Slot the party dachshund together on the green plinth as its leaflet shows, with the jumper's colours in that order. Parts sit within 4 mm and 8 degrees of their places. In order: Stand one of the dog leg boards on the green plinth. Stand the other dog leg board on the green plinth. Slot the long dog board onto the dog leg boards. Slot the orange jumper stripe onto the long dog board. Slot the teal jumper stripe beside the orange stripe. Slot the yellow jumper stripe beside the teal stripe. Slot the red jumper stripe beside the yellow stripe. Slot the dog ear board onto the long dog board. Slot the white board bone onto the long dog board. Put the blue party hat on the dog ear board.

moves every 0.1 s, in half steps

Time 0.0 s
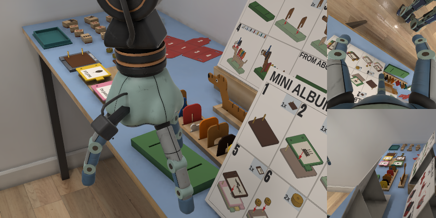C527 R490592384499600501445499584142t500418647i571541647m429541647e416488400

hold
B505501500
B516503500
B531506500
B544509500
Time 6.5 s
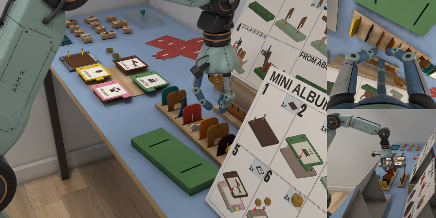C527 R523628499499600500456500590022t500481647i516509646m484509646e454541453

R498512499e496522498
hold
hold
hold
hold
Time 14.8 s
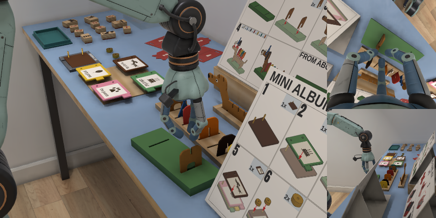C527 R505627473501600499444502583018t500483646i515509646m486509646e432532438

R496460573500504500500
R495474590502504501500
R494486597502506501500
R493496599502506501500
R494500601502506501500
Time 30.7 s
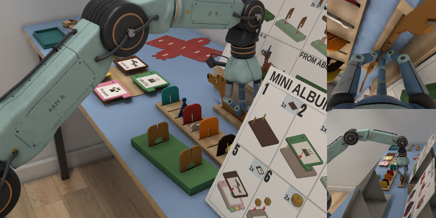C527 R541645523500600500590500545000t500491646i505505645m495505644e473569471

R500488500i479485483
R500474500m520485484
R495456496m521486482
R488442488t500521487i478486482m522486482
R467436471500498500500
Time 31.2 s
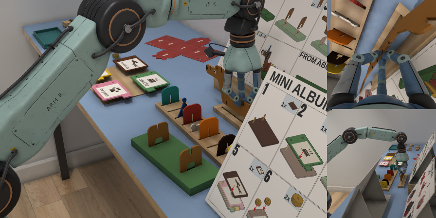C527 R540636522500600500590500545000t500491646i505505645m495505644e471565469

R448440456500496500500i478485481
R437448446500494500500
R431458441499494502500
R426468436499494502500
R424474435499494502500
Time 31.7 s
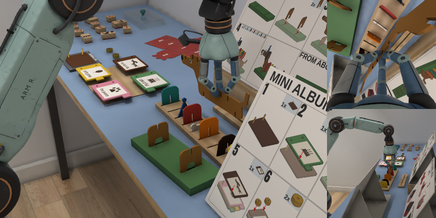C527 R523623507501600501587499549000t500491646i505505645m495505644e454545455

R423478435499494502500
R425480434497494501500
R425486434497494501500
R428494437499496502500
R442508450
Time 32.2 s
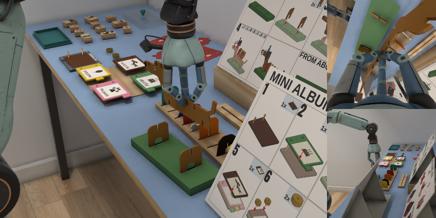C527 R503619489501600501584499553000t500491646i505505645m495505644e434533440

R463522467499498502500
R481532484
R494530495
R500520500
hold
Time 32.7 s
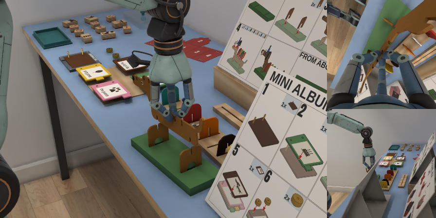C527 R497625484500600500584500554000t500491646i505505645m495505644e431531438

hold
hold
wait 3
R499506502500500504500
R501514503500500509500
R501518503
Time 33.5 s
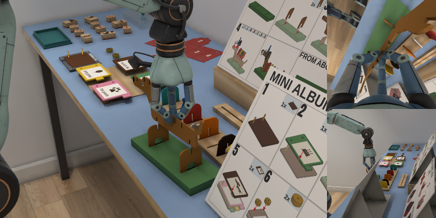C527 R497627484497600500584503554000t500491646i505505645m495505644e432532439

R500518500
R498520499
R500524500
R502526501
R500526500
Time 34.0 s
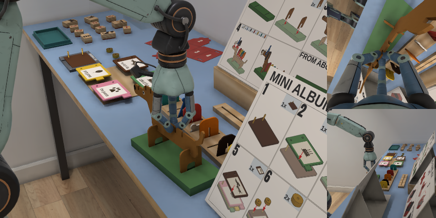C527 R497633484496600500584503554000t500491646i505505645m495505644e435533441

R500518500
R500510500
hold
hold
Rt500516491i483489487m517489487
R502500501t500505497i494496496m506496496
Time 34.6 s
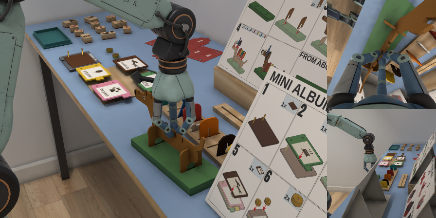C527 R497636484496600500584503554000t500491646i506505645m495505644e436533441

R502498501t500499500i501500500m499500500
R502496501t500497500i503501500m497502500
R502496501t500496500i504502500m496502500
R502492501t500495500i506502501m494502501
R500476500t500495500i506502501m494502501
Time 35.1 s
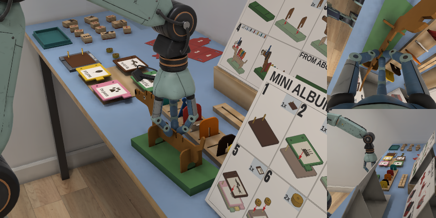C527 R498634485496600500584503554011t500485646i511507645m489507645e436533441

R500458500500502500500t500497500m495502501
R500446500503512499500i503501501m497501501
R500442500507522499500
R501446503510530498500m499500501
R503452504511534496500
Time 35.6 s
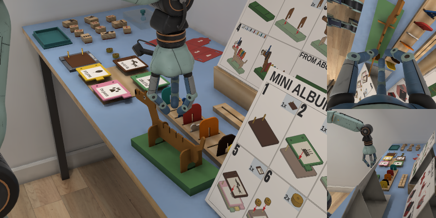C527 R498620485498600506592499538018t500483646i514508647m485509647e430531437

R506456505511536496500
R509458509511536496500
R512464512511534496500
R515468516511536496500
R518472517511536496500
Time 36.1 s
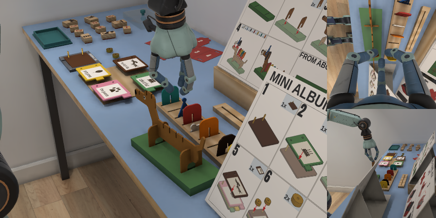C527 R502609489506599515600494504018t500483646i514508647m485509647e425530435

R521480521511536496500
R524488525512536494500
R525494527512534494500
R524502525511534496500
R522510524511536496500
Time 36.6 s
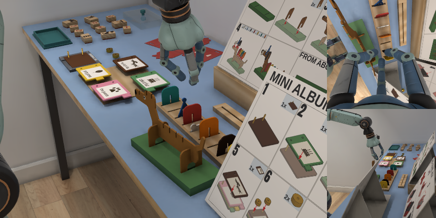C527 R508607496516596521595491469018t500483646i514508647m485509647e427530435

R520516523513536495500
R519522520513536495500
R516530517512536494500
R513534515512534494500
R507536512512534494500
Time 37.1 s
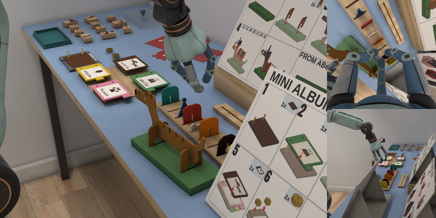C527 R513615501527593524578493438018t500483646i515508647m485509647e429531437

R506538510511536496500
R506542507511536496500
R502544505512536494500
R501548503512536494500
R501550503511534496500
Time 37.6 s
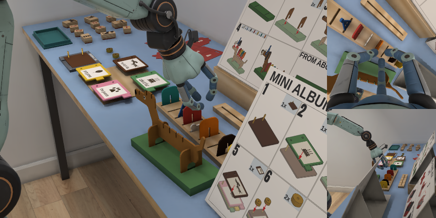C527 R514627502539589522553498415018t500483646i515508647m485509647e431531438

R501546503508524497500
R499538502505514498500
R498522499
hold
hold
hold
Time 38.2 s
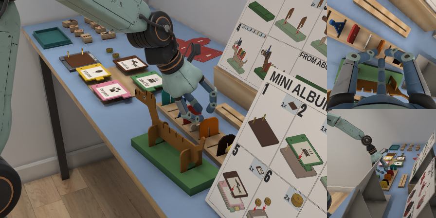C527 R515634502542588521544500410018t500483646i515508647m485509647e433532440

hold
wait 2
R502512501t500498500i502501500m498501500
R504526502
R502530501500502500500
R499528502
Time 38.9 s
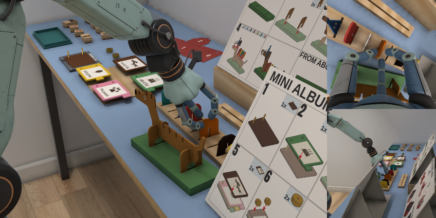C527 R515639502542588520544500410022t500481646i516509647m484510647e435533442

R499522502
R500514500
hold
R500502500
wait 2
Rt500504500i496497500m505497500
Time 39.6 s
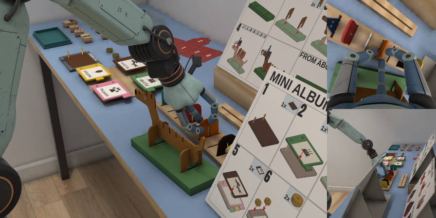C527 R515641503542588520544500410022t500481646i516510647m483510647e437534443

hold
Rt500504500i496497500
Rt500504501i495498500m505497500
Rt500504501i495498500m505497500
Rt500505500i495498500m505497500
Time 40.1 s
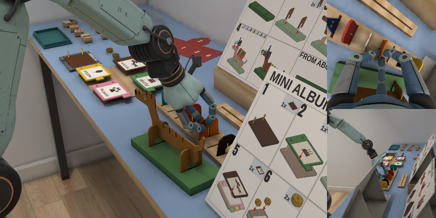C527 R515641503542588520544500410009t500487647i510506647m490506647e437534443

Rt500506500i495497500m505497500
Rt500501499i495497499m506496499
Rt500509495i490493493m511493493
Rt500517489i481488485m520487484
R500498500t500524485i474485478m526484477
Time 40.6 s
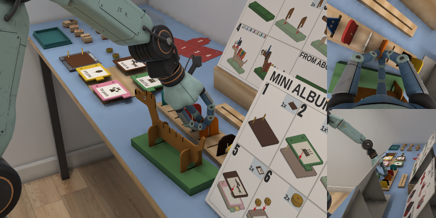C527 R515641503542588520544500410001t500489647i506504646m495504647e437534443

R500488500i475485479m524485479
R499474497m525485478
R494460488500498500500t500522487
R489450477500496500500
R476442458502494501500
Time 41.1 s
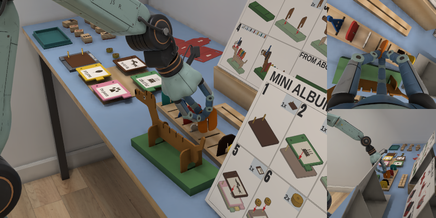C527 R514633500542588521545500411000t500490646i506504646m495504646e431532439

R466440440502494501500
R461440428500492500500
R459442423499490502500
R460450426499492502500
R462458431499494502500
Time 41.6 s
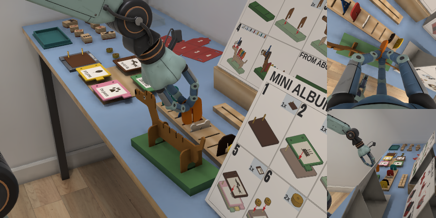C527 R503617481540588526552502415000t500490646i506504646m495504646e409528425

R469476443499494502500
R479496461
R492516481
R498528495
R500520500
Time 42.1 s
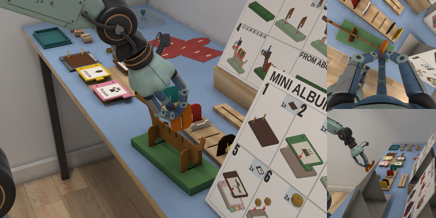C527 R499617473539588527554502416000t500490646i506504646m495504646e400529424

hold
hold
hold
hold
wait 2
R504510500502500501500
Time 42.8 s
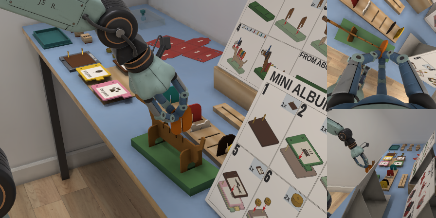C527 R499618473539588527554502416000t500490646i506504646m495504646e401529424

R506518501504500502500
R506520501
R502518501
R498524499
R498530499
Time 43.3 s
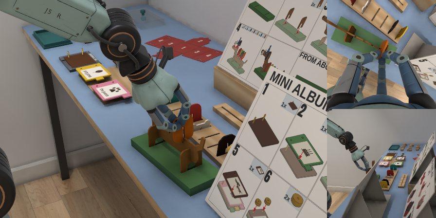C527 R499625473538588528554504416000t500490646i506504646m495504646e404529426

R500532500
R500532500
R500532500
R500530500
R500522500
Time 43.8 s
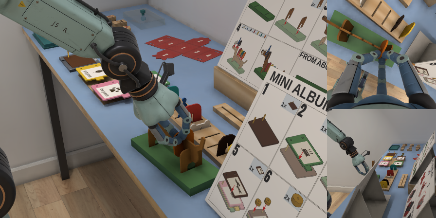C527 R499633473538588528554504416000t500490646i506504646m495504646e409528428

R500512500
hold
hold
Rt500518490i480488485m520487484
Rt500507497i492495495m508495495
R501498498t500499500i501500500m499500500
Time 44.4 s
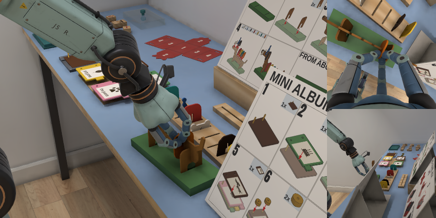C527 R499634473538588528554504416000t500490646i506504646m495504646e410528428

R501496498t500497500i503501500m498501500
R503496499t500496500i504502500m496502500
R501492498t500493499i507503500m492504500
R501476498t500493499
R499456502t500498500m494502500
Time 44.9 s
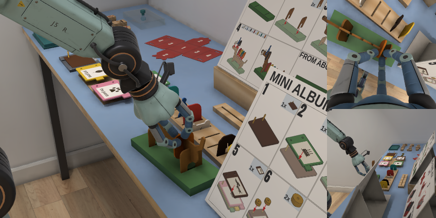C527 R500631472538588528554504416015t500482646i512507646m488508646e408529428

R499434511
R498418523500502500500i502501500
R496426551
R494444579500504500500
R493466599500504500500
